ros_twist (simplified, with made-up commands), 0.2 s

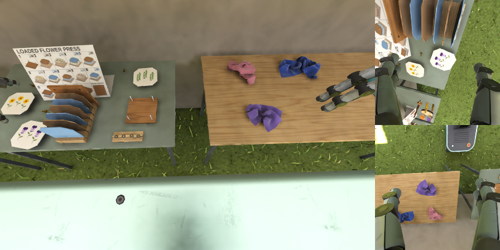R 278 -351 565, 0 0 -100, 0 100 0, 126, tips 0 -75 146, 12 74 147, -12 74 147. L 467 656 342, 18 20 -96, -98 -7 -19, 126, tips 0 75 145, 12 -74 147, -12 -74 147. Base. Camera 115 -1 803, 45 -1 -89, -3 -100 0

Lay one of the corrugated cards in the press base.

right_twist: {linear: {x: 0.000, y: 0.000, z: 0.000}, angular: {x: 0.00, y: 0.00, z: 0.00}}
right_gripper: {position: 0.126}
right_thumb: {thumb_x: 0.000, thumb_y: 0.000, thumb_z: 0.000}
right_index: {index_x: 0.000, index_y: 0.000, index_z: 0.000}
right_middle: {middle_x: 0.000, middle_y: 0.000, middle_z: 0.000}
left_twist: {linear: {x: -0.080, y: -0.039, z: -0.206}, angular: {x: -0.42, y: 0.47, z: -0.20}}
left_gripper: {position: 0.126}
left_thumb: {thumb_x: 0.000, thumb_y: 0.000, thumb_z: 0.000}
left_index: {index_x: 0.000, index_y: 0.000, index_z: 0.000}
left_middle: {middle_x: 0.000, middle_y: 0.000, middle_z: 0.000}
cmd_vel: {linear: {x: 0.000, y: 0.000}, angular: {z: 0.00}}
